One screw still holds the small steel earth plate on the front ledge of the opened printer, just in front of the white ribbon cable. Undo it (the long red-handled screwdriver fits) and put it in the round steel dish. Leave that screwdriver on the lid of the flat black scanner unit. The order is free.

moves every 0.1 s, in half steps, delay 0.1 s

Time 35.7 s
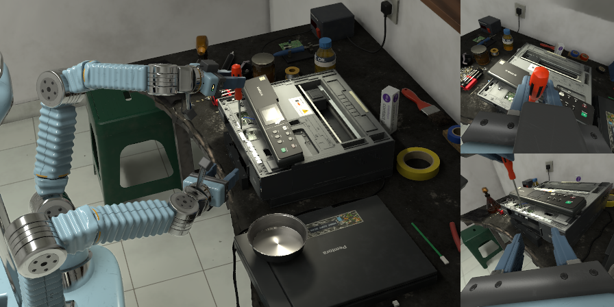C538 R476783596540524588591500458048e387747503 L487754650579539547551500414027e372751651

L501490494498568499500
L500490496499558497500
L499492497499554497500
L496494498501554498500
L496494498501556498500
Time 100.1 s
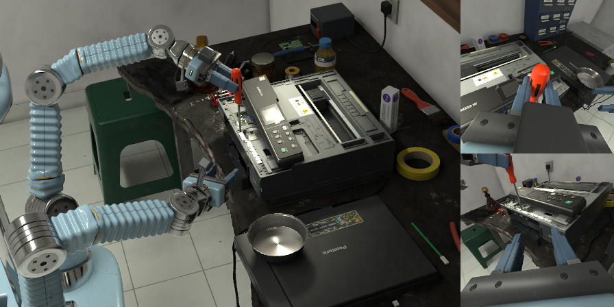C538 R476784596540524588591500458048e388747503 L487757648586538466463501407024e362751654

L498508504498438504500
L498508504498446504500
L498508504496452503500
L498508504496454505500e513498491
L498508504496454505500
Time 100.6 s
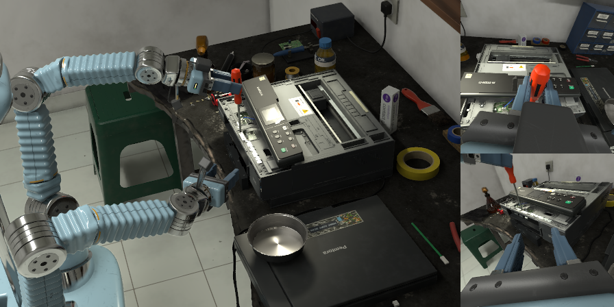C538 R476784596540524588591500458048e388747503 L487757649592537511511502401024e354747644

L498510504496452505500
L496510505495448502500
L497508505493440501500
L497508505495432502500
L499510502496428500500
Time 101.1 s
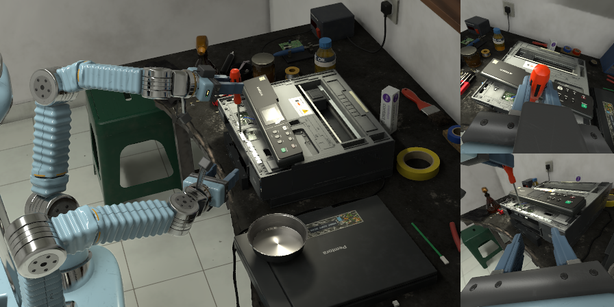C538 R476784596541524588591500458048e388747503 L486757650578538549553501415024e367752655

L497508501497426501500
L496510503496428500500
L499510502496440500500e594524431
L499506502498456499500e559514439
L499494502498476499500
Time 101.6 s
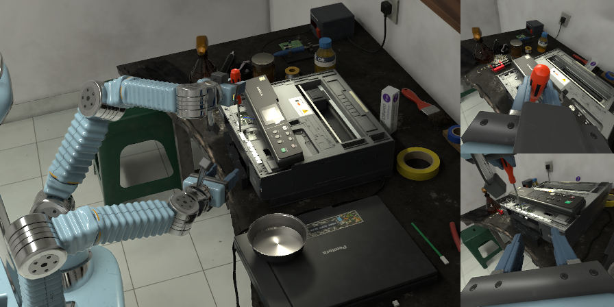C538 R476783596541524588591500458048e388747503 L486757650540538584590501456024e398760645

L500482504496496498500e500494476
L501478503496532498500
L499482497498566499500
L499490497500586500500
L502492496500592500500
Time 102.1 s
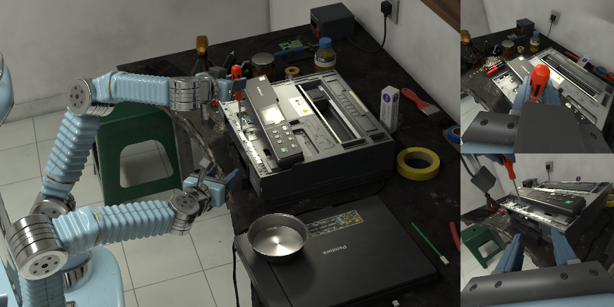C538 R476783596540524588591500458048e388747503 L486755650557539573579500438024e391756645

L503492495499588502500
L501492494499580502500
L501492494498570499500
L499494497498562499500
L497494496499556497500
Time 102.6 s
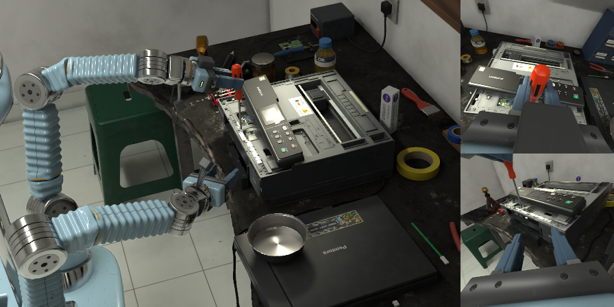C538 R476784596540524588591500458048e388747503 L488754649589540521522500403024e359749648

L497494496499554497500
L497494496501554498500
L499496497500558500500
L497500496500562500500
L495500496498578499500
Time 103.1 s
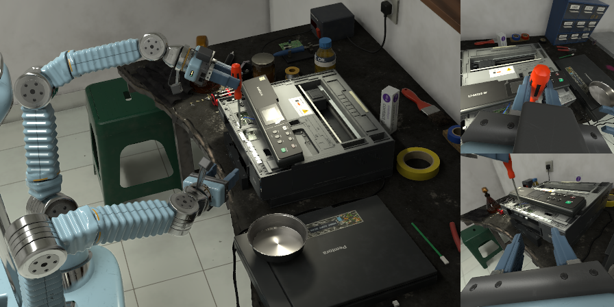C538 R476784596540524588591500458048e388747503 L487754649589540477475500403024e357749649

L492502494499594497500
L494502495499594497500
L494500495499582497500
L495502496498558499500
L495508496499532502500
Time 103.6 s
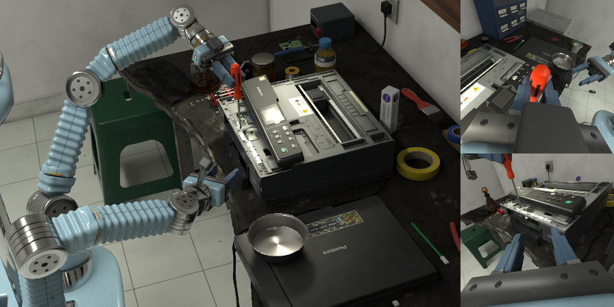C538 R476784596541524588591500458048e388747503 L486754648553539425418501442024e383762665

L497508496
hold
hold
hold
hold
L496500498
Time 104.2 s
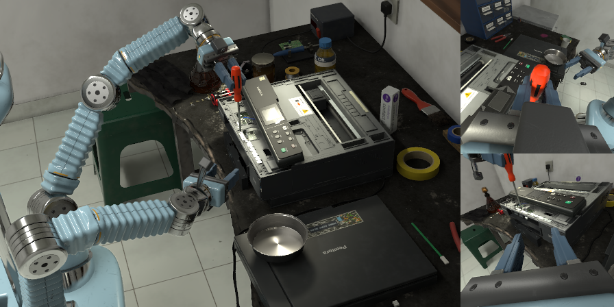C538 R476784596541524588591500458048e388747503 L486756648546539420414499450024e392768666

L498502499
L498504499
L498504499
hold
L498500499
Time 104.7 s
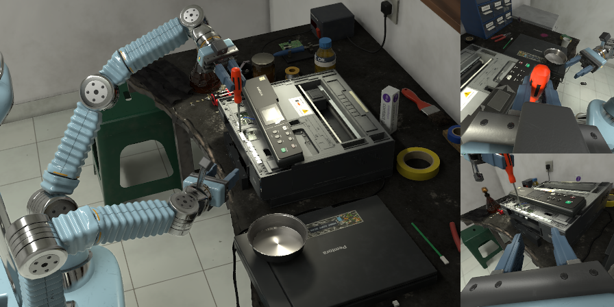C538 R476784596540524588591500458048e388747503 L486757648546539420414500450024e391767667

hold
hold
L498504499500488500500
L498508499500474500500
L498508499502454501500
L503508499503436504500
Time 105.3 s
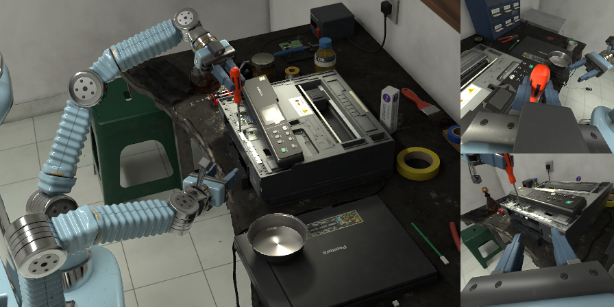C538 R476783596540524588591500458048e388747503 L486757648556537426420501440024e384764667

L504508500502418505500
L504508502502408505500
L501508503500416504500
L498508504498430504500
L498508504498442504500
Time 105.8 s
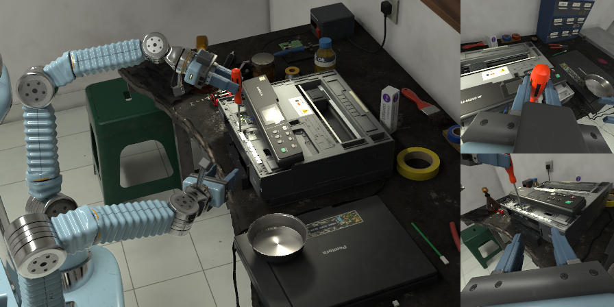C538 R476784596540524588591500458048e388747503 L487757648590538477475501403024e358749650

L499508502498448504500
L499508502498452504500
L498508504496454505500
L498508504496454505500
L498508504496452505500
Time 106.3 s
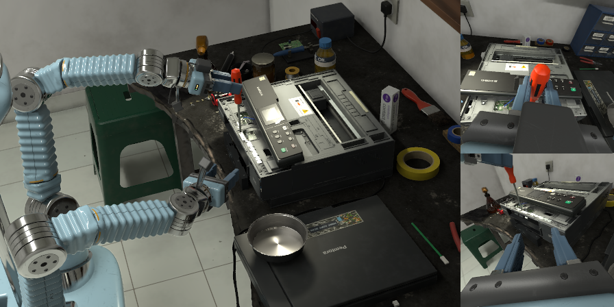C538 R476784596541524588591500458048e388747503 L487757649591537516517501401024e354747644

L496510503496446503500
L496510505495438502500
L496510505495432502500
L498510504495426502500
L496510503496426500500
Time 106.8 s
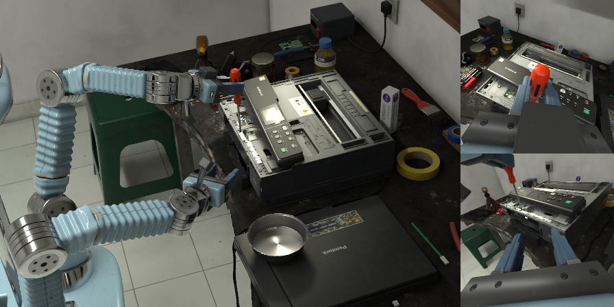C538 R476784596541524588591500458048e388747503 L486757650572538558562501422024e372752653

L497508501496428498500
L496510503496440498500
L499508502497454501500e573522443
L501496503497474501500e536508457
L501482503497492501500
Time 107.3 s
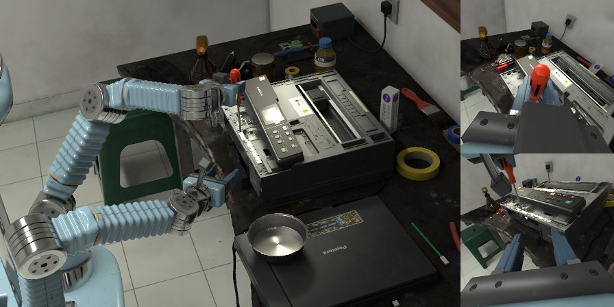C538 R476784596541524588591500458048e388747503 L485757650536538585592501461024e400760642

L501478503496532498500
L500482500499572497500
L498488499498594499500
L501492494499600502500
L503492493499594502500
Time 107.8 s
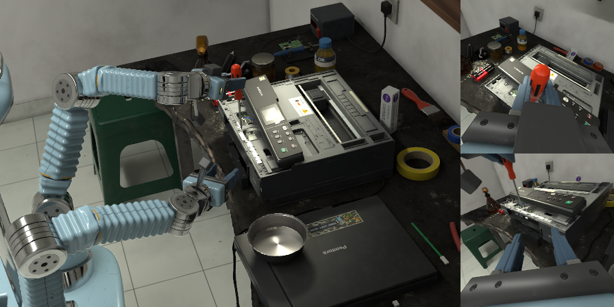C538 R476783596540524588591500458048e388747503 L487754650569539561566500425024e382753649

L501492494500582500500
L500490496498570499500
L500490496499558497500
L500492496499554497500
L497496496499552497500
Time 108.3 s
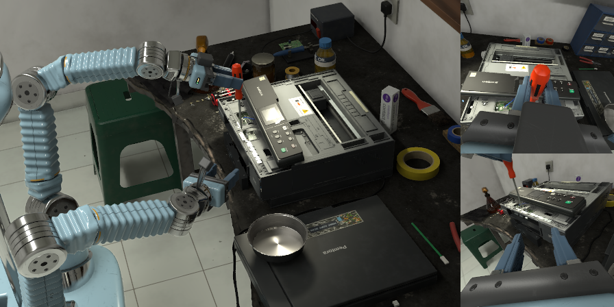C538 R476784596540524588591500458048e388746503 L488754649591540508509500400024e356748646

L495496496499552497500
L495496497501556498500
L495500496500574500500
L494502495498592499500
L494502495499594497500
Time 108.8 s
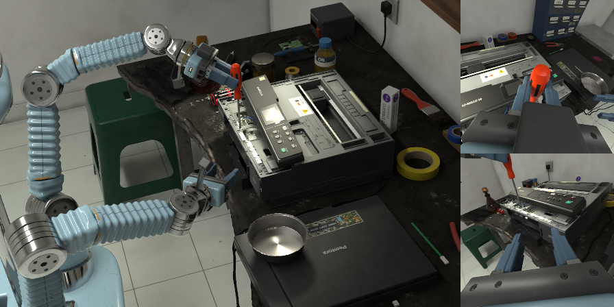C538 R476783596541524588591500458048e388746503 L487754649583540461458500409024e360750652

L494498495499584497500
L494498495499572497500
L495506496500548500500
L497510496
L495504496500506500500
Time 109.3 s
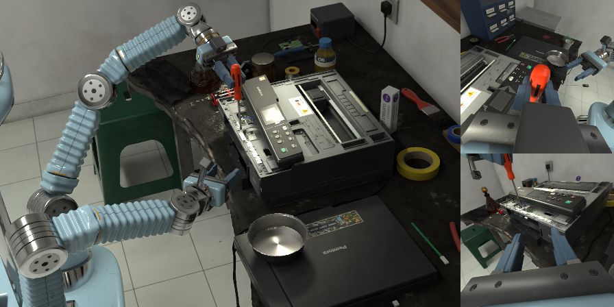C538 R477784596541525588591500458048e388747503 L486755648548538421414500448024e390766667

hold
hold
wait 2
L498500499
L498502499
L496504498
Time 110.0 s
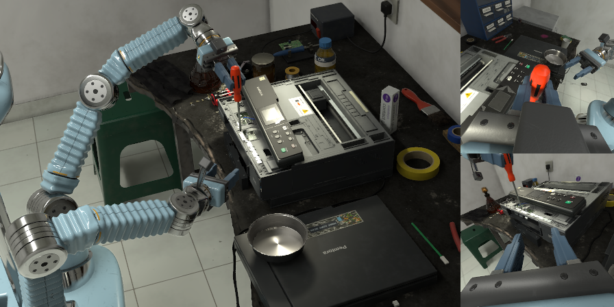C538 R476784596541524588591500458048e388747503 L486756648547538420414500449024e391767667

L496504498
hold
hold
hold
L500504500502490501500
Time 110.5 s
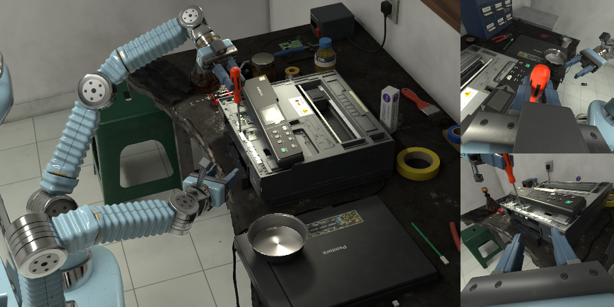C538 R476784596540524588591500458048e388747503 L485757648547538420414500449024e390767667

L500508500502476501500
L500508500502452501500
L503508499501434503500
L504508500502416505500
L504508500501410507500
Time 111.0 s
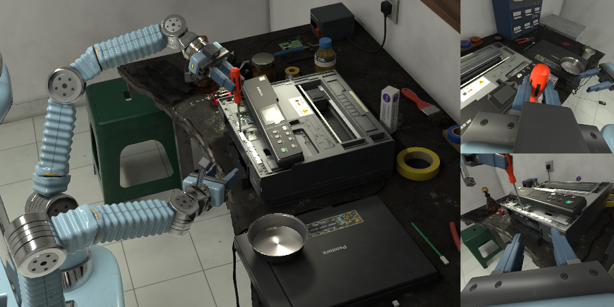C538 R476784596540524588591500458048e388746503 L486757648572537441437501423024e373756662

L501508503501416507500
L498508504500428504500
L498508504498440504500
L496508503498448504500
L498508504498452504500
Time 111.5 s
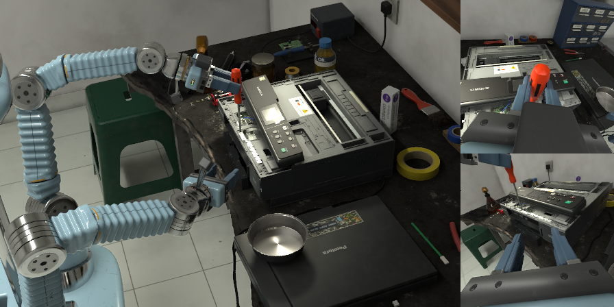C538 R476784596540524588591500458048e388746503 L487757649593538496495501400024e354748646

L498508504497454505500
L498508504496454505500
L498508504496452505500
L496510503496446503500
L496510505495440502500
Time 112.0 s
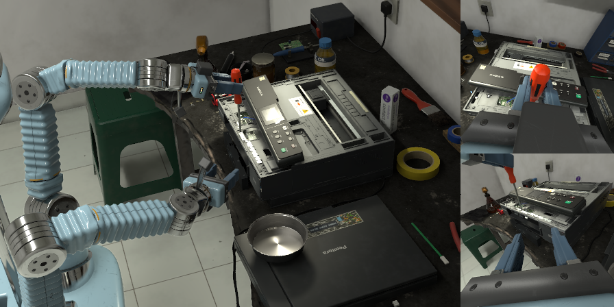C538 R476784596541524588591500458048e388746503 L487757649587538532533502406024e357748647

L496508505496432500500
L496510503496428500500
L498508504496428500500
L498508504496428500500
L499508502497440501500
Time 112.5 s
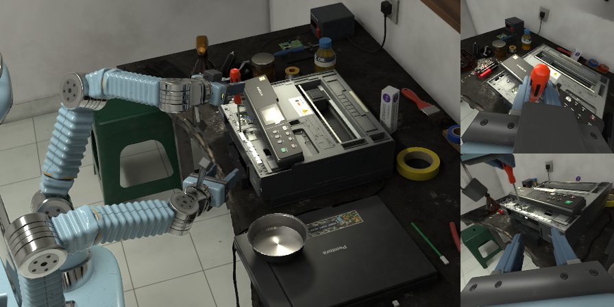C538 R476784596541524588591500458048e388746503 L486757650556538574579501439024e386756651

L498506499500454500500e568520439
L499496502498474499500
L500482504496492498500e502496472
L501478503496532498500
L499480497499572497500
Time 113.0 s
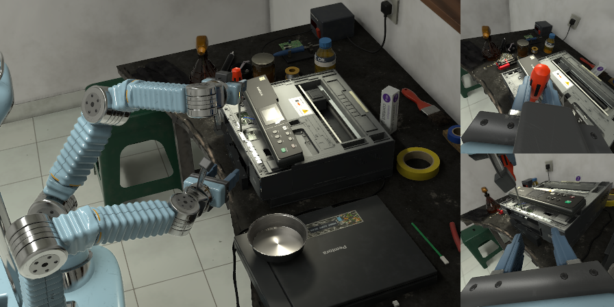C538 R477784596540524588591500458048e388747503 L486756650536539585592500461024e401760639

L499488497500596500500
L503492495499600502500
L503494493499592502500
L501492494497584501500
L500490496498572499500
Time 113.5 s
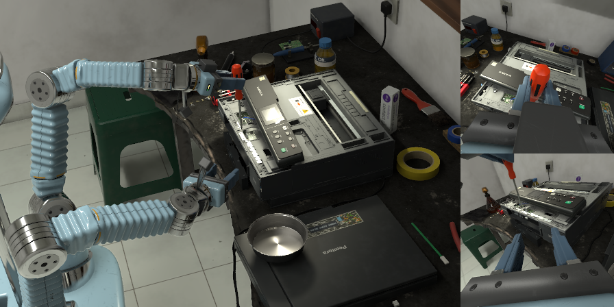C538 R476784596540524588591500458048e388747503 L487755650584540537540501408024e366750650

L500490496499560497500
L498494495499554497500
L497494496501554498500
L496494498501554498500
L495498496500558500500
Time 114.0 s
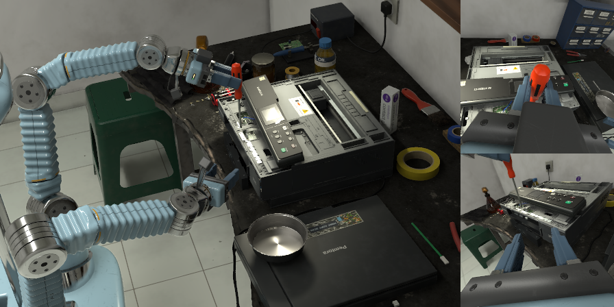C538 R476784596540524588591500458048e388747503 L487754649591540491490500400024e356748647

L494502493498576499500
L494502495499594497500
L493502497499594497500
L494500495499582497500
L494498493498570499500
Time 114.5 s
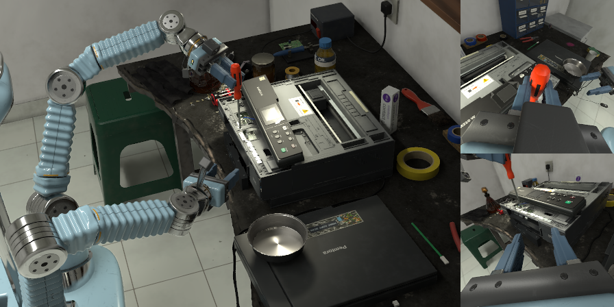C538 R476784596541524588591500458048e388747503 L486755649566539436430500428024e373756660

L495504496500546500500
L496510498
L495504496
L497500496
hold
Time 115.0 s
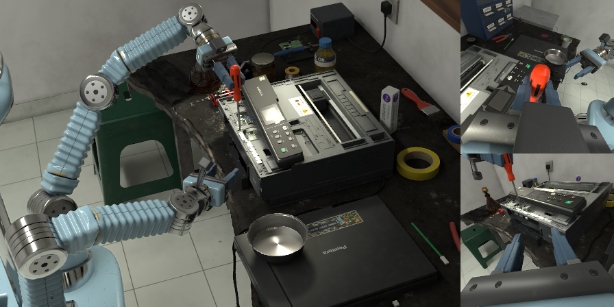C538 R476784596541524588591500458048e388747503 L486756648547539421414500449024e391767666

hold
hold
L499500497
L499502497
L499504497
L496504498
